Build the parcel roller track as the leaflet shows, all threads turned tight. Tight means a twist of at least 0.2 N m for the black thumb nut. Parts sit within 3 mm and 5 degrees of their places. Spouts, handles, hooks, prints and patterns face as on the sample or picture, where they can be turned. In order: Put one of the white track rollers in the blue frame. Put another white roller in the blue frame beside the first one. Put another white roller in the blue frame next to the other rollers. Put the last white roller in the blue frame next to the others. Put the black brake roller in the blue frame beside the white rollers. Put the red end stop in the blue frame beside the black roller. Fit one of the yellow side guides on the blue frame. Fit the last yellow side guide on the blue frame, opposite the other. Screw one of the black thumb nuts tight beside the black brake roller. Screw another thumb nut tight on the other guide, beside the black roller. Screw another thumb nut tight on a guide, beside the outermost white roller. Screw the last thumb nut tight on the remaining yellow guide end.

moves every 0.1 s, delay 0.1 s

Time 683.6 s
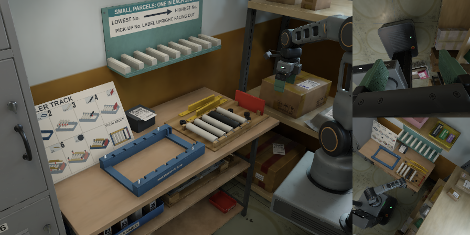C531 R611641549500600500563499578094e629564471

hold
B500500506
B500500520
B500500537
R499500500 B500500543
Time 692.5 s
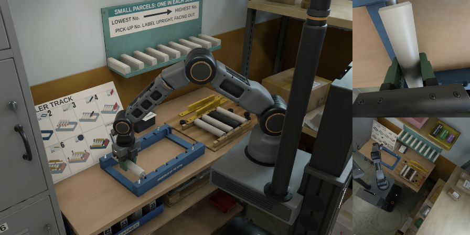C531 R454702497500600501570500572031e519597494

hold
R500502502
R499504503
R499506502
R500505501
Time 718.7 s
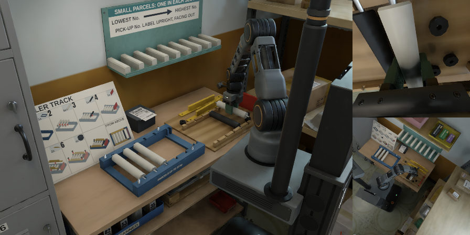C531 R570698601500600501571499570031e577583545

R460488465
R458495463
R457499463
R457500463499499501500
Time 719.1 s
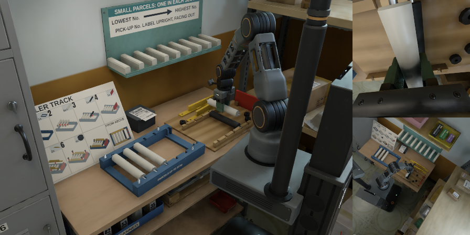C531 R555691588501600501571499570031e571576535

R457500462
R457501462
R457500463
R457500463
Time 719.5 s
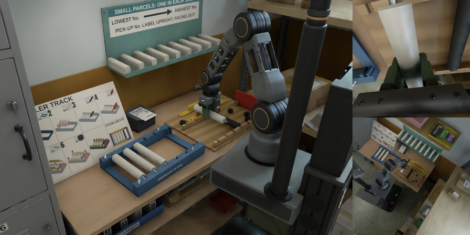C531 R537691572500600500570500571031e563574527

R457500463
R456501463500499500500
R456501463
R457500462
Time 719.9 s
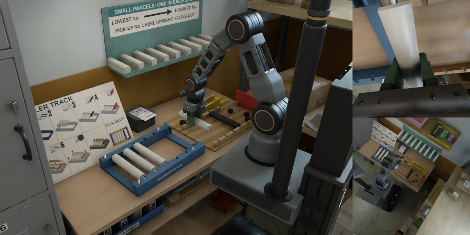C531 R519691557500600501570499571031e556574520

R457500462
R457501463
R459502466
R463504469
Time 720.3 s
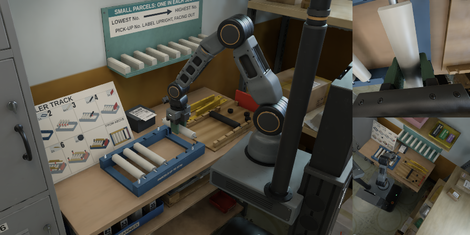C531 R501691542500600501570499572031e548575514

R468507473
R473512477
R480518483
R486523488500499501500
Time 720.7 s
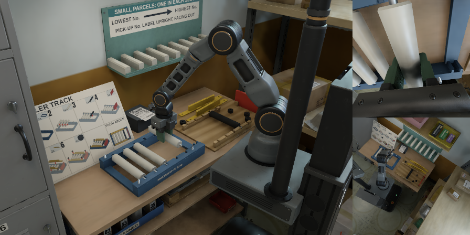C531 R487694530500600501570499572031e539579510

R492520494
R497514498
R500507500
hold
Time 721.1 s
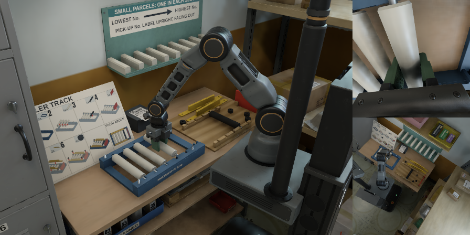C531 R483702527500600501569500572031e533584510

hold
hold
R500502501
R500505501
R499506500
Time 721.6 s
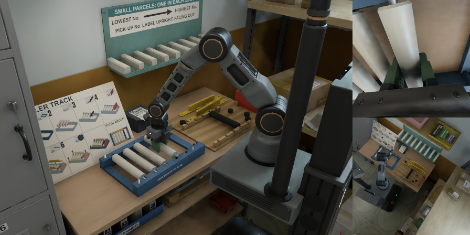C531 R484703527500600501569500572031e532585510

R499505500
R500505500
R501505500
R500503500
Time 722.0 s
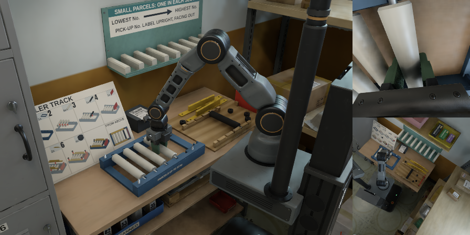C531 R483705527500600501569500572031e531587510

R500501500
hold
hold
R500500500500500500511
hold
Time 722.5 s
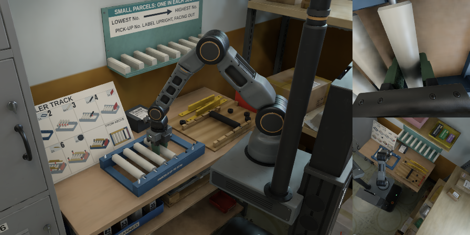C531 R483706527500600500569500572031e530587510

hold
hold
hold
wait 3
R500492500
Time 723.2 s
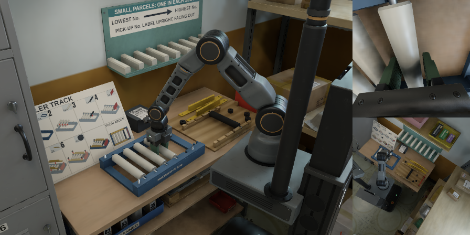C531 R483706527500600500569500572042e530587510

R501482501
R506470505
R513465512500500500503
R526471522
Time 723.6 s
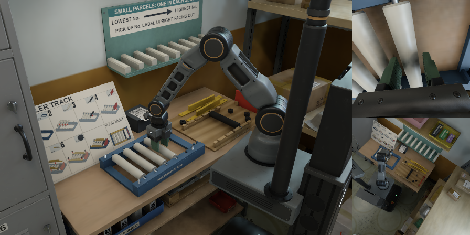C531 R484699528500600500569500572042e535583510

R537483531
R543493536
R544498537500501500500
R544500537
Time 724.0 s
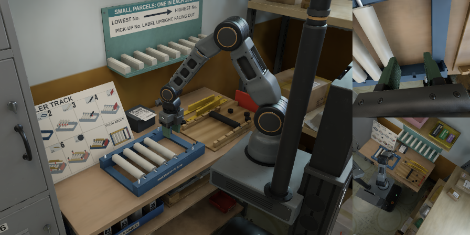C531 R498691539499600500569500572045e546576513

R544501538
R543501538
R544501538
R544500537
